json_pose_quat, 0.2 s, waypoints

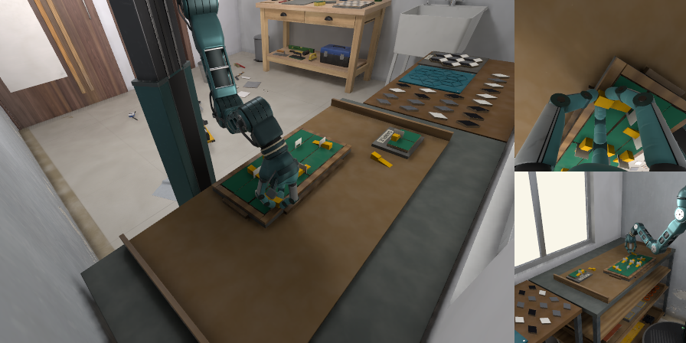R 408 -375 56, -2 1 -100, -89 46 3, 15, tips 0 -12 152, 16 9 151, -15 9 152. Base. Camera 521 -842 563, -26 72 -64, 96 28 -7
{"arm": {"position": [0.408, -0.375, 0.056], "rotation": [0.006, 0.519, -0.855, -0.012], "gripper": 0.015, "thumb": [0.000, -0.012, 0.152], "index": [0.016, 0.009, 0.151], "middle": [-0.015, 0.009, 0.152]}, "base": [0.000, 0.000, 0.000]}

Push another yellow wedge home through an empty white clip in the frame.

{"arm": {"rotation": [0.006, 0.519, -0.855, -0.010], "gripper": 0.001, "thumb": [0.000, -0.004, 0.148], "index": [0.003, 0.003, 0.145], "middle": [-0.002, 0.003, 0.145]}}
